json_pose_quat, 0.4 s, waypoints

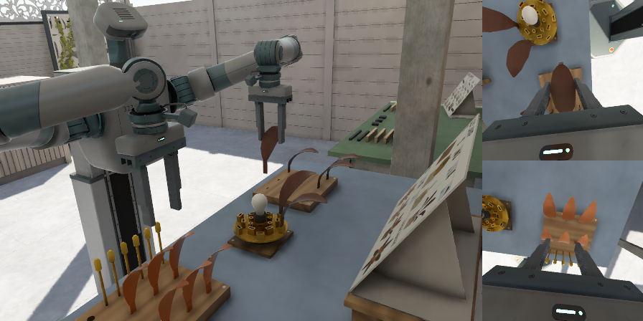R 535 -335 246, 0 0 -100, 0 -100 0, 62. L 489 188 246, -1 3 -100, -100 2 1, 61. Base. Camera 1031 -770 578, -53 77 -34, 83 55 -5
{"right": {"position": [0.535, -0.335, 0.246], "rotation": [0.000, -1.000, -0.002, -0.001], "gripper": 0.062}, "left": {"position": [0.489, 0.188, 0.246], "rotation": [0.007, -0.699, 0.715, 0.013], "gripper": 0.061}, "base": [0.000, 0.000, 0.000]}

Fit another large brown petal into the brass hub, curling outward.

{"right": {"rotation": [0.000, -1.000, 0.002, -0.002]}, "left": {"position": [0.500, 0.100, 0.219], "rotation": [0.005, -0.866, 0.499, 0.015], "gripper": 0.051}}
